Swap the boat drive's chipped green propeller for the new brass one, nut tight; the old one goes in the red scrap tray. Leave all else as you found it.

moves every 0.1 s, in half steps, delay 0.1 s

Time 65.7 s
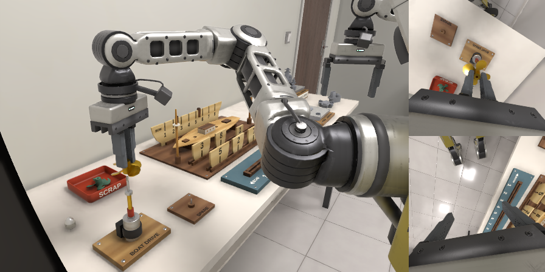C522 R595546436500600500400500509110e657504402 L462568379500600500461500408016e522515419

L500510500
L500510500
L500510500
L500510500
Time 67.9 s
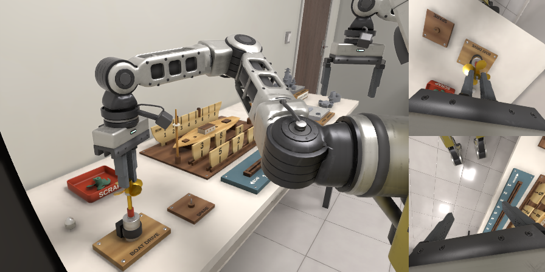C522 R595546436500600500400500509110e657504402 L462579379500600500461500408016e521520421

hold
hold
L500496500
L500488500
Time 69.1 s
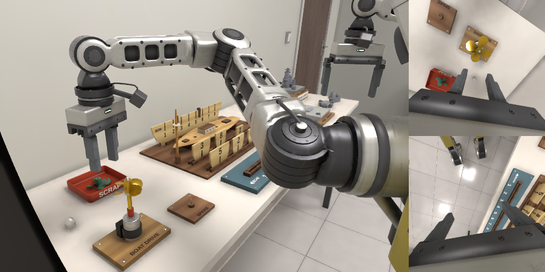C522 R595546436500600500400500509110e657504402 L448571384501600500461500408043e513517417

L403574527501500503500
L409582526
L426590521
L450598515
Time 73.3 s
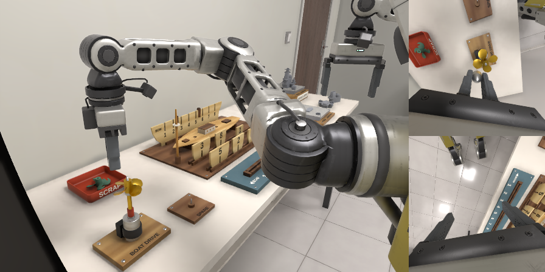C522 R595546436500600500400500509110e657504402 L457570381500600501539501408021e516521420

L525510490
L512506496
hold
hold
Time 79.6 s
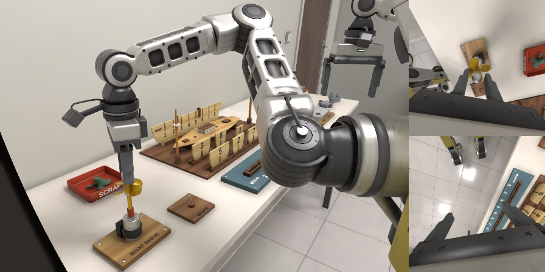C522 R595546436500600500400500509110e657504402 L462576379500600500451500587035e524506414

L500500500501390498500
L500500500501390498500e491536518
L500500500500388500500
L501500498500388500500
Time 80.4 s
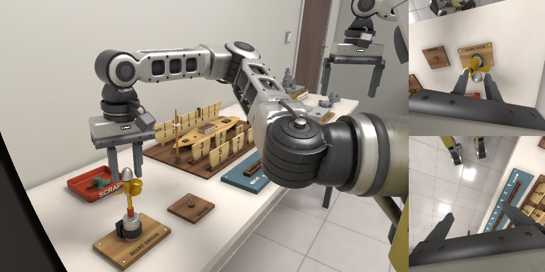C522 R595546436500600500400500509110e657504402 L462576379499600500418500442035e520525422

L500500500500390500500
L500500500500398500500
L500500500500410500500
L500500500500436500500
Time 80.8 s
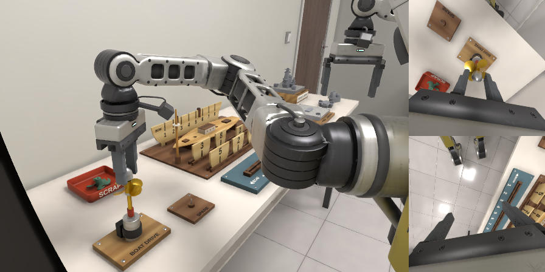C522 R595546436500600500400500509110e657504402 L462576379500600500486500401035e518532424

L500500500500460500475
L500500500500482500500
hold
L500500500500500500500
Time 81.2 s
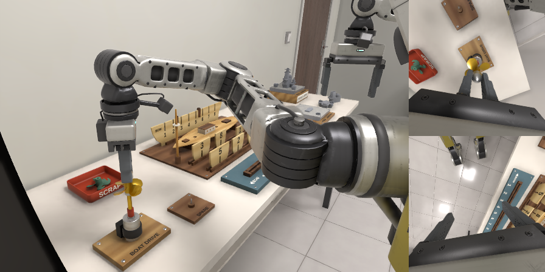C522 R595546436500600500400500509110e657504402 L462576379500600500520500402021e517535424

L500500500500506500500
L500500500500538500500
L500500500500574500500e508470496
L500500500500598500500
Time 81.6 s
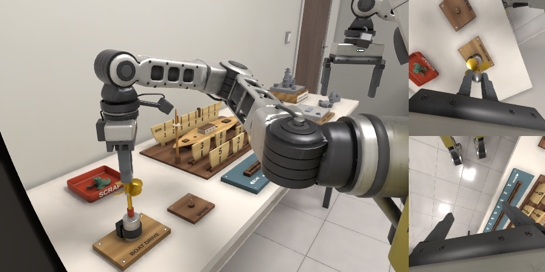C522 R595546436500600500400500509110e657504402 L462576379500600500509500400021e517534424

L500500500500612500500
L500500500500616500500
L500500500500618500500
L500500500500618500500
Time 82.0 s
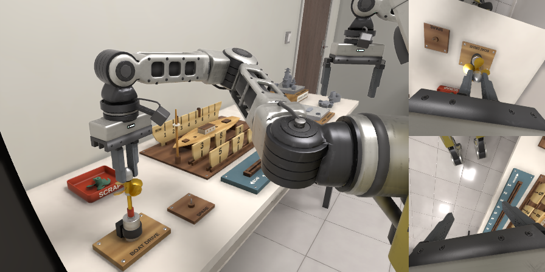C522 R595546436500600500400500509110e657504402 L462576379500600500434500425021e520526423

L500500500500618500500e509460487
L500500500500618500500
L500500500500618500500e510454481
L500500500500618500500
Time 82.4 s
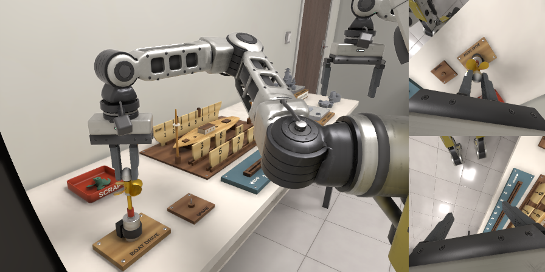C522 R595546436500600500400500509110e657504402 L462576379500600500400500504021e522518420

L500500500500618500500
L500500500500618500500
L500500500500618500500e507450471
L500500500500618500500
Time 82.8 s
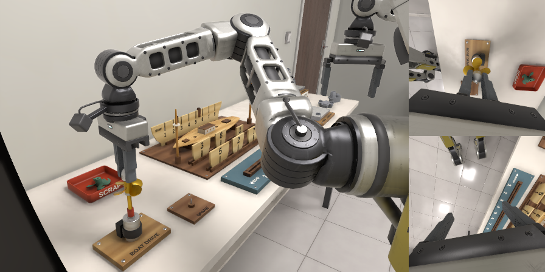C522 R595546436500600500400500509110e657504402 L462576379500600500440500580021e523508415

L500500500500618500500
L500500500500616500500
L500500500500616500500e502452453
L500500500500618500500
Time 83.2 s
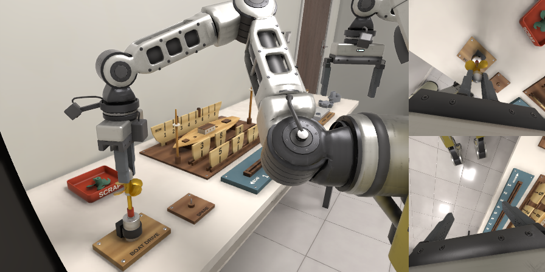C522 R595546436500600500400500509110e657504402 L462576379500600500525500597021e524498408

L500500500500618500500
L500500500500618500500
L500500500500616500500
L500500500500606500500
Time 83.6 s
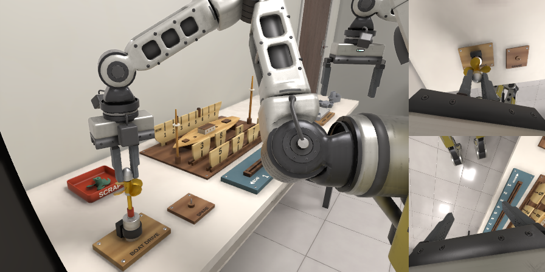C522 R595546436500600500400500509110e657504402 L462576379500600500591500541021e524488396

L500500500500588500500
L500500500500552500500e495488478
hold
L500500500500502500500
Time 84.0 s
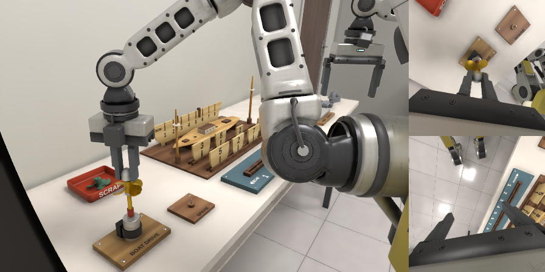C522 R595546436500600500400500509110e657504402 L462576379500600500598500479021e523482387

hold
L500500500500500500514
hold
hold
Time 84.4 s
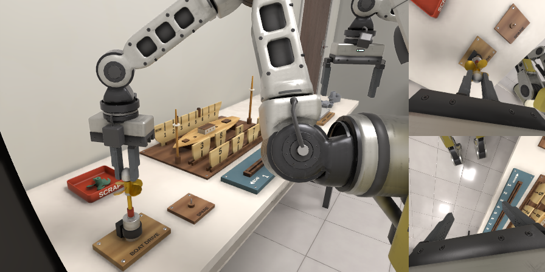C522 R595546436500600500400500509110e657504402 L462576379500600500598500478035e523482387

hold
L500500500500494500500
L500500500500468500500
L500500500500438500500
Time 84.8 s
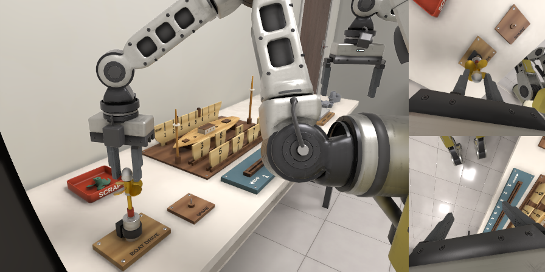C522 R595546436500600500400500509110e657504402 L462576379500600500599500483035e523482387

L500500500500412500500
L500500500500396500500
L500500500500392500500
L500500500500390500500
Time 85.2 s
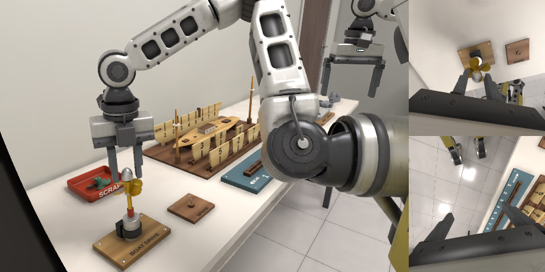C522 R595546436500600500400500509110e657504402 L462576379500600500587500550035e524488397

L500502500500390500500
L500502500500390500500
L500500500500388500500
L500500500500388500500
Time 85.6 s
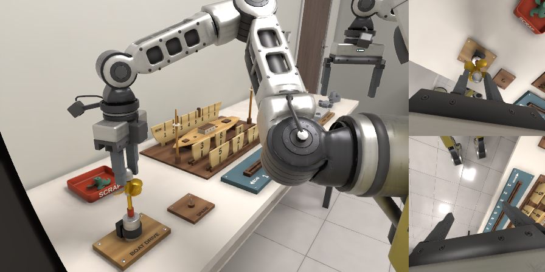C522 R595546436500600500400500509110e657504402 L462576379500600500521500598035e524498408

L500500500500390500500
L500500500500390500500e495540526
L500500500500390500500
L500500500500390500500
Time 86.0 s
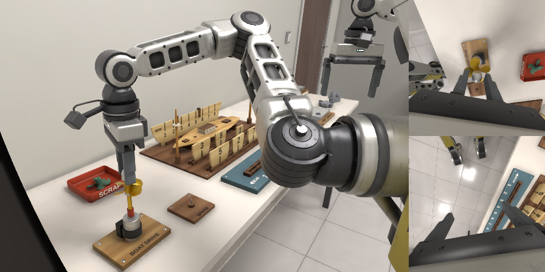C522 R595546436500600500400500509110e657504402 L462576379500600500441500581035e523508415

L500500500500390500500
L500502500500388500500
L500500500500388500500
L500500500501390498500e491530511
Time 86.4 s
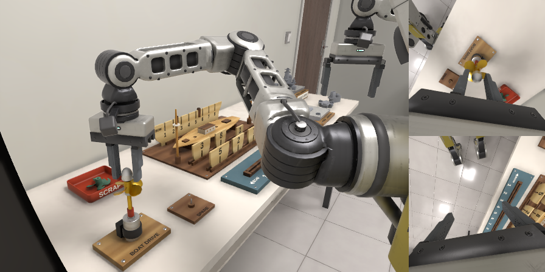C522 R595546436500600500400500509110e657504402 L462576379500600500401500510035e522518420

L498500499500390500500
L498500499500390500500
L500500500500390500500
L500500500500390500500
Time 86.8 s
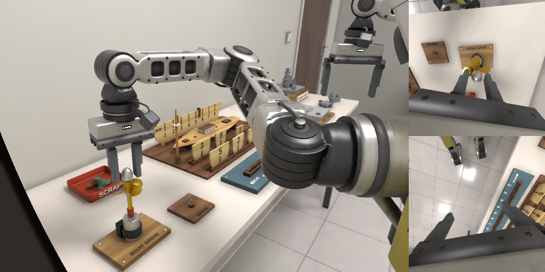C522 R595546436500600500400500509110e657504402 L462576379500600500426500433035e520526423

L500502500500398500500
L500500500501410498500
L500500500501434498500
L500500500500460500475
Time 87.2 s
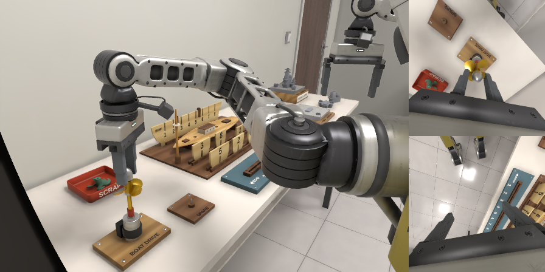C522 R595546436500600500400500509110e657504402 L462576379500600500488500401035e517533424

L502500501500482500500
hold
L500500500500500500500
L500500500500506500500
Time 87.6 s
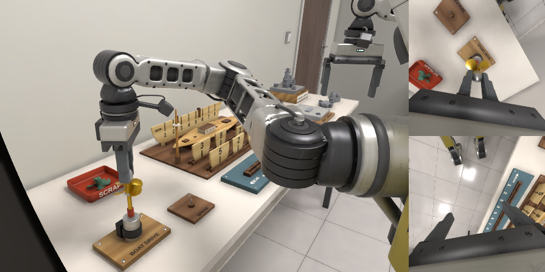C522 R595546436500600500400500509110e657504402 L462576379500600500501500400021e517534424

L500500500500538500500
L500500500500574500500e509472497
L500500500500598500500
L500500500500612500500
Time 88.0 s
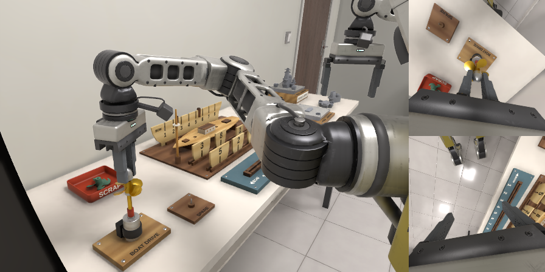C522 R595546436500600500400500509110e657504402 L462576379500600500464500407021e518532424

L501500498500618500500
L501500498500618500500
L501500498500616500500
L501500498500616500500
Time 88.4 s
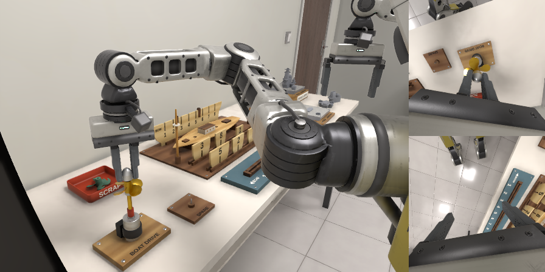C522 R595546436500600500400500509110e657504402 L462576379500600500405500469021e520524422

L501500498500618500500e509452482
L498500499500618500500
L498500499500618500500
L498500499500618500500
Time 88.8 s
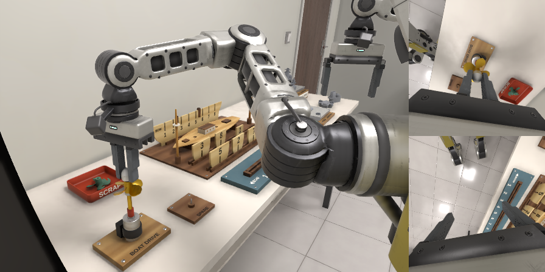C522 R595546436500600500400500509110e657504403 L462576379500600500416500554021e522515419

L498500499500618500500
L498500499500618500500e505450467
L498500499500618500500
L498500499500618500500
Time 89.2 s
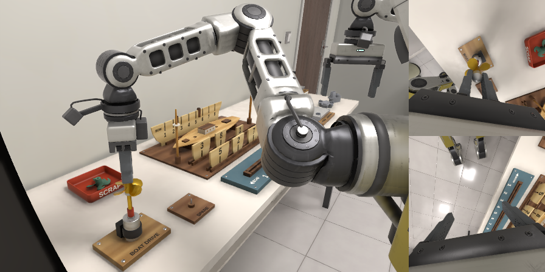C522 R595546436500600500400500509110e657504403 L462576379500600500489500599021e524505413

L498500499500618500500
L497500501500618500500
L497500501500618500500e498452448
L499500502500618500500
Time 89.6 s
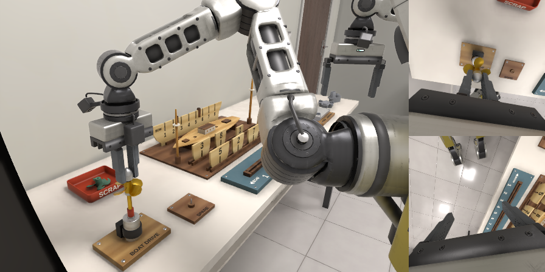C522 R595546436500600500400500509110e657504402 L462576379500600500571500571021e524495405

L499500502500618500500
L499500502500616500500
L499500502500606500500
L499500502500588500500
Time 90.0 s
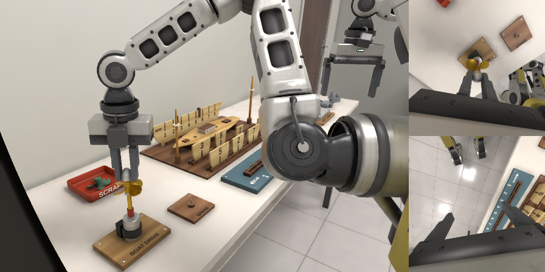C522 R595546436500600500400500509110e657504402 L462576379500600500600500491021e523485392

L499500502500552500500e496490481
L499500502500518500500
hold
hold
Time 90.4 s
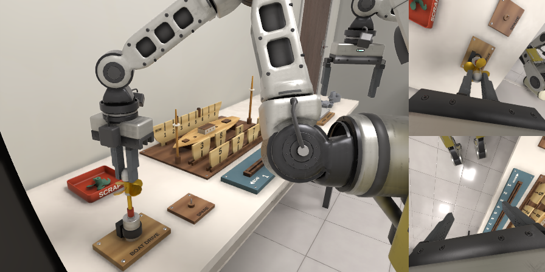C522 R595546436500600500400500509110e657504402 L462576379500600500591500459021e522482386

L501500503500498500513
hold
hold
L501500498
